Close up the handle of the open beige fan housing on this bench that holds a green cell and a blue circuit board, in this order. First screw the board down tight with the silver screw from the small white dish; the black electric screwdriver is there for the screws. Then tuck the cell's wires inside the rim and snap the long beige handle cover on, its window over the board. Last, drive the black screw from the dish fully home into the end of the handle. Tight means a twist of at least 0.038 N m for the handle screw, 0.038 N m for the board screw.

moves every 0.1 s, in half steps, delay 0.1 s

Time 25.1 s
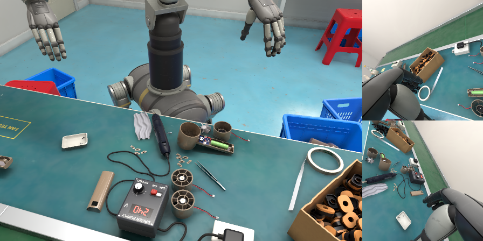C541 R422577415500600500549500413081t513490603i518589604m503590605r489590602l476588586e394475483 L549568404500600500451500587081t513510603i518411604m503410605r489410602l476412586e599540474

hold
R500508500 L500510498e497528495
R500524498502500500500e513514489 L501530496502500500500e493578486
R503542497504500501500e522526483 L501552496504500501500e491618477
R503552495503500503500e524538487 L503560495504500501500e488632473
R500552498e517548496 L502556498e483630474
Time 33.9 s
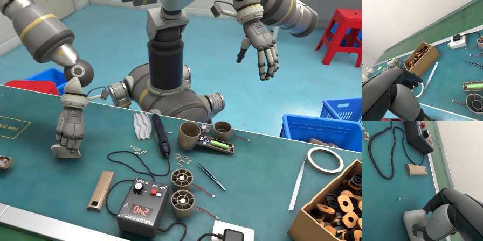C541 R431629372466594491529501404001t514527603i514544602m505537553r492534548l482534544e394532431 L549585404500600500451500587081t513510603i518411604m503410605r489410602l476412586e599576462

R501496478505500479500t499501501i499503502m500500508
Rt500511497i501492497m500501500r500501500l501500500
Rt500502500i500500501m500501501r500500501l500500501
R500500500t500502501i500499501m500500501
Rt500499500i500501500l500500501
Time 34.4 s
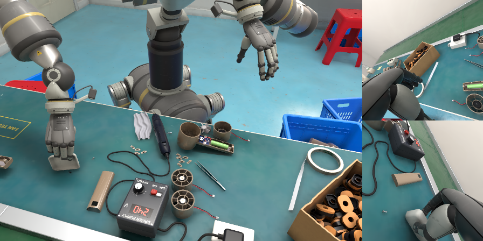C541 R432628366484599496529500404000t513530603i514548605m505537561r492534555l482533549e394530432 L549585404500600500451500587081t513510603i518411604m503410605r489410602l476412586e599576462

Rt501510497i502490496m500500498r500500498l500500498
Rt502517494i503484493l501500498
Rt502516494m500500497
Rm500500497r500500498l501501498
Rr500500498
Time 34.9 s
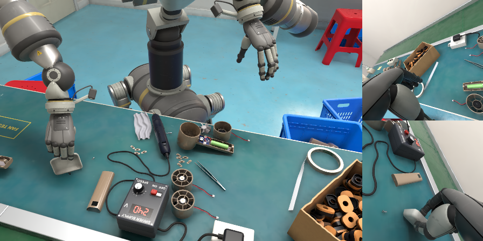C541 R432628366484599496529500404000t513532603i516544604m505537560r492534553l483533548e394530432 L549585404500600500451500587081t513510603i518411604m503410605r489410602l476412586e599576462

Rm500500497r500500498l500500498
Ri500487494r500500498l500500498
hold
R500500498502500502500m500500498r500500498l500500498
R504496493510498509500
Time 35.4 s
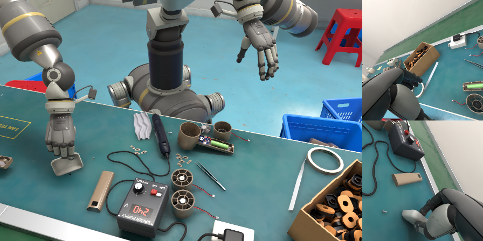C541 R432628366484599496529500404000t512532603i516544604m505537556r492534551l482533545e394530432 L549585404500600500451500587081t513510603i518411604m503410605r489410602l476412586e599576462

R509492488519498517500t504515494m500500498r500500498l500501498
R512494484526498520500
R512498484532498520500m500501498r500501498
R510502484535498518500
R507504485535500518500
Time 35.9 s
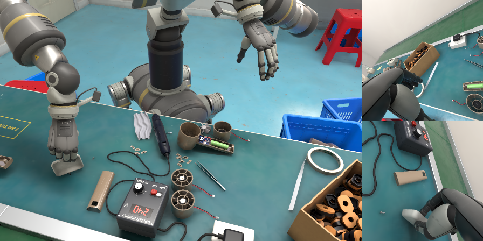C541 R434627363469594516528525407000t513532603i516544604m505537553r492534548l482534543e395542427 L549585404500600500451500587081t513510603i518411604m503410605r489410602l476412586e599576462

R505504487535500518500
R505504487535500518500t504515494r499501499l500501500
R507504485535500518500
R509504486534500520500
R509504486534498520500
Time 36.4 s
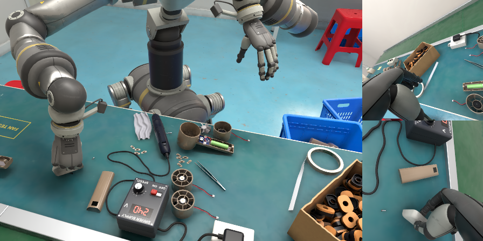C541 R435628360456578544521557421000t513532603i516544604m505538553r491536547l482535543e406575421 L549585404500600500451500587081t513510603i518411604m503410605r489410602l476412586e599576462

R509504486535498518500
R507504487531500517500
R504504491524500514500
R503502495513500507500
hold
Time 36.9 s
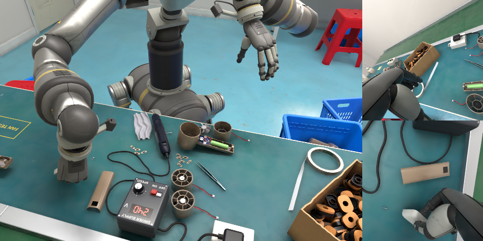C541 R437628358446558561513578438000t513532603i516544604m505538553r491536547l482535543e419581412 L549585404500600500451500587081t513510603i518411604m503410605r489410602l476412586e599576462

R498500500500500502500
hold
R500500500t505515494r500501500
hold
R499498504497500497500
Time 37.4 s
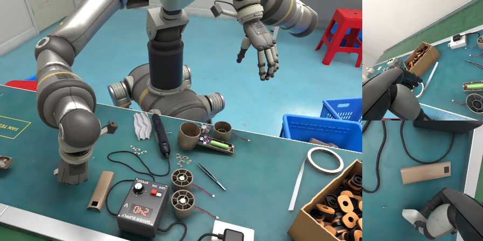C541 R437628357445556562511579440000t514532603i516544604m505538553r491536547l482535543e421581412 L549585404500600500451500587081t513510603i518411604m503410605r489410602l476412586e599576462

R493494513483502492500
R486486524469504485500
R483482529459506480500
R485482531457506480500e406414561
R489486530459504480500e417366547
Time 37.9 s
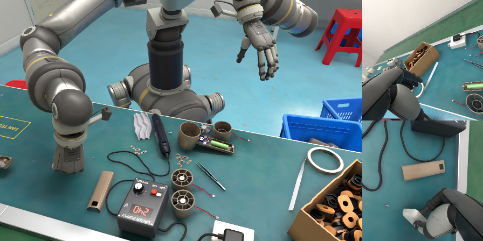C541 R435626361452572551516564425000t514532603i516544604m505538553r491536547l482535543e407575420 L549584404500600500451500587081t513510603i518411604m503410605r489410602l476412586e599576462

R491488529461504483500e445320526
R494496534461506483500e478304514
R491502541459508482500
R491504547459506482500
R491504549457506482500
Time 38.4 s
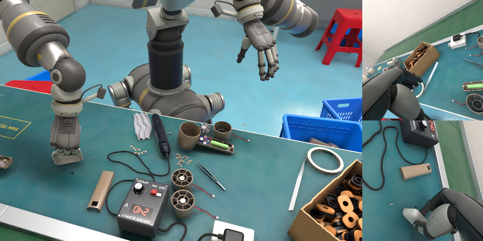C541 R433625370468593518520525405000t514532603i516544604m505538553r491536547l482535543e396528429 L549585405500600500451500587081t513510603i518411604m503410605r489410602l476412586e599576462

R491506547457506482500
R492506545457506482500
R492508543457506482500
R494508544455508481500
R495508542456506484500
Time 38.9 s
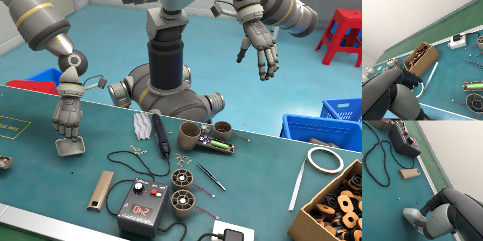C541 R431627381482597485516488402000t515532603i516544604m505538553r491536547l482535543e392526437 L549585405500600500451500587081t513510603i518411604m503410605r489410602l476412586e599576462

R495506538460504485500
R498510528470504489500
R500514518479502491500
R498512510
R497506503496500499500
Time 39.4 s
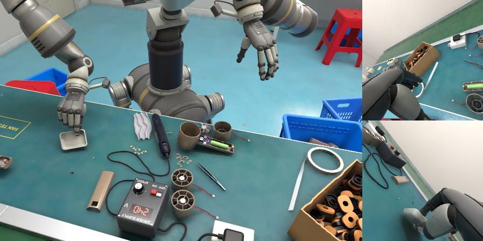C541 R430629389493589456509456410000t515532603i516544604m505538553r491536547l482535543e390534437 L549585404500600500451500587081t513510603i518411604m503410605r489410602l476412586e599576462

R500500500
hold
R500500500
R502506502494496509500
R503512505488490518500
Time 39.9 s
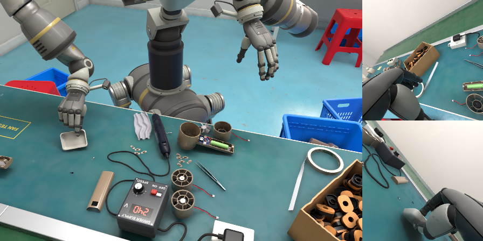C541 R430629389492589454509455411000t515532603i516544604m505538553r491536547l482535543e390534437 L549585404500600500451500587081t513510603i518411604m503410605r489410602l476412586e599576462

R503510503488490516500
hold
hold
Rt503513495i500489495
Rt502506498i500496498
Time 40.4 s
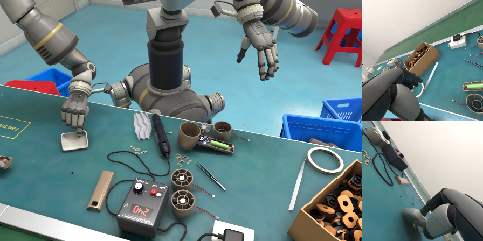C541 R431631389487585448518450415000t515532603i516544604m505538553r491536547l482535543e390538435 L549585404500600500451500587081t513510603i518411604m503410605r489410602l476412586e599576462

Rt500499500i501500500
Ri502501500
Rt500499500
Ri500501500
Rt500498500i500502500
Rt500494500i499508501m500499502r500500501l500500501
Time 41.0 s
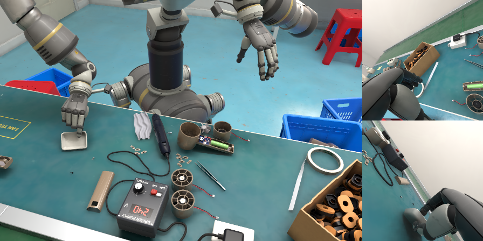C541 R431631389487585448518451415000t515530604i516546604m505538553r491536547l482535543e390538435 L549585404500600500451500587081t513510603i518411604m503410605r489410602l476412586e599576462

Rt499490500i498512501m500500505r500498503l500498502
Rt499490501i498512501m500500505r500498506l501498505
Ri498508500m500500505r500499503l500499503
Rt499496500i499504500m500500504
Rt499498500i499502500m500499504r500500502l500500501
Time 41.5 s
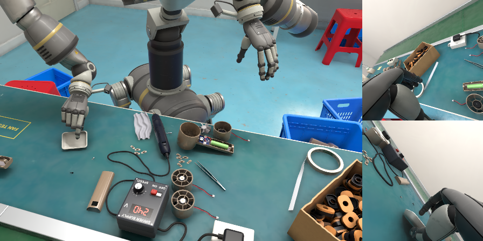C541 R431631389487585448518451415017t513519605i513560605m505537559r491535552l482534547e390538435 L549585404500600500451500587081t513510603i518411604m503410605r489410602l476412586e599576462

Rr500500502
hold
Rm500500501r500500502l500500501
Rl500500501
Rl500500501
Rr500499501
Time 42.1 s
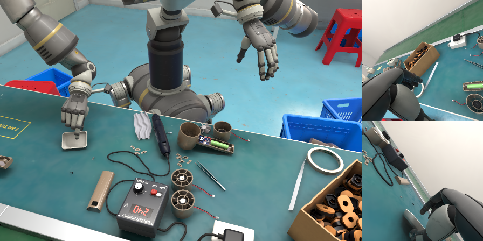C541 R431631389487585448518451415020t513517605i513561605m505536562r491534555l482533549e390538435 L549585404500600500451500587081t513510603i518411604m503410605r489410602l476412586e599576462

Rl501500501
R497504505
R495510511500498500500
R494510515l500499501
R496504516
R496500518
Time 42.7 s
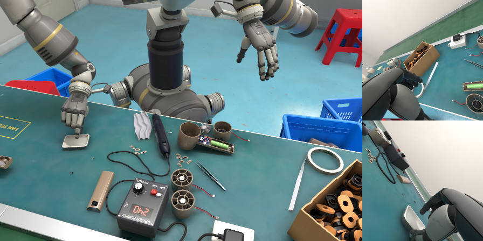C541 R430632392488585448519451415019t513517605i513561605m505536562r492533556l482533550e390539435 L549585404500600500451500587081t513510603i518411604m503410605r489410602l476412586e599576462

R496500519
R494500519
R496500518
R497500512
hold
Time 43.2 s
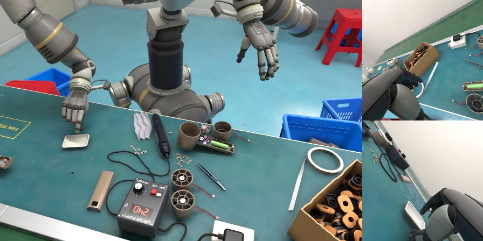C541 R429632396488585448519451415019t513517604i513561605m505536562r492533556l482532550e390538435 L549585404500600500451500587081t513510603i518411604m503410605r489410602l476412586e599576462

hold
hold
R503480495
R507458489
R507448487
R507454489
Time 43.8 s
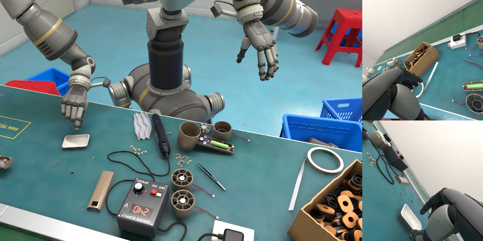C541 R429627395488585448519451415019t513517604i513561605m505536562r492533556l482532550e390532437 L549585404500600500451500587081t513510603i518411604m503410605r489410602l476412586e599576462

R504474493
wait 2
R500500500
Rt500497501i500504501
Rt500489501i499513501
Rt500480500i500522500
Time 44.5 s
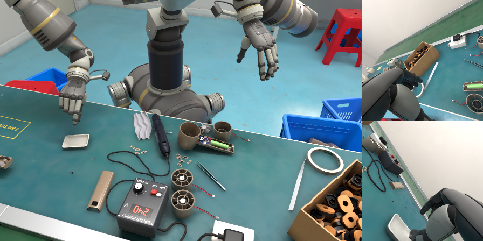C541 R430622394488585448519451415022t513515605i513564606m505536562r492533556l482532550e390529439 L549585404500600500451500587081t513510603i518411604m503410605r489410602l476412586e599576462

Rt500477498i500521498
Rt500482497i501515497
Rt500490498
hold
Ri500501500
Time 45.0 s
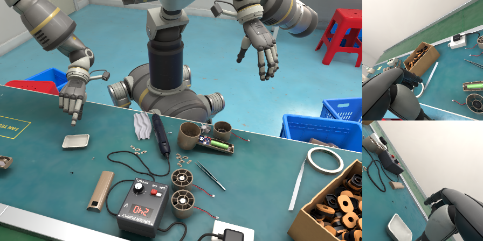C541 R430622394488585448519451415059t512490603i513588604m505536562r492533556l482532550e390529439 L549585404500600500451500587081t513510603i518411604m503410605r489410602l476412586e599576462

hold
R504502491506492501500t500508501i499491500
R514504474518476502500t500511498i499488497
R522506460528462504500t500512494i500489494
R527506453534454506500t500510490i500492491
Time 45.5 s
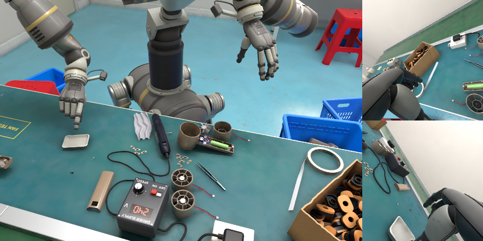C541 R432623391492589454529458414047t513498603i512578603m505536562r492533556l482532550e391526439 L549585404500600500451500587081t513510603i518411604m503410605r489410602l476412586e599576462

R528508451537450507500t500510489i500492490
R530508449537450507500t501510492i501491493
R530510449537450507500t501511495i501491496
R532512450538450505500t501510498i501490499
R526522457534456504500t501510500i501490500
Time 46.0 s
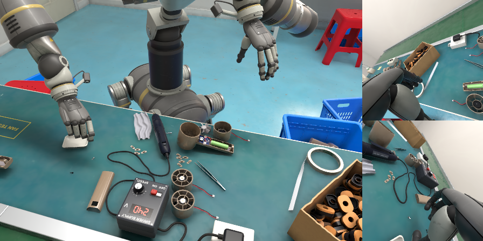C541 R441626377501599488571491430022t514516590i513563591m505536562r492533556l482532550e392525437 L549585404500600500451500587081t513510603i518411604m503410605r489410602l476412586e599576462

R519540470524468503500t501509500i502489500
R512542484514482503500i501495500
R505524495506492501500i500495500
Rt500504500i500497500
Rt499496499i500496499l500500499
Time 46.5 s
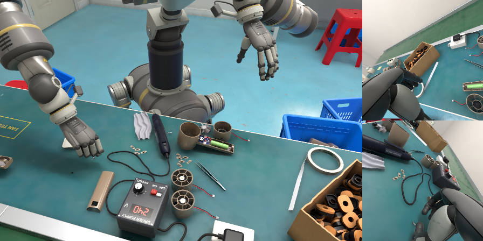C541 R444633373500600500582500442007t515525591i515553592m505536562r492533556l482532550e393536432 L549585404500600500451500587081t513510603i518411604m503410605r489410602l476412586e599576462

Rt499497500i500499500
Rt500500499i500499500
Rt500503500l501500500
Rt501504500
Rt500502500i500497499
